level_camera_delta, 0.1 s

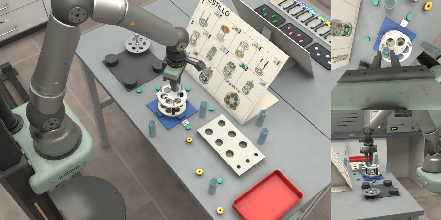R 35 1046 869, 1 100 1, -39 1 -92, 24. Base. Camera 2004, 0 81 59, 100 0 0

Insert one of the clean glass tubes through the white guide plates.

R500508499500500500494 B500500500
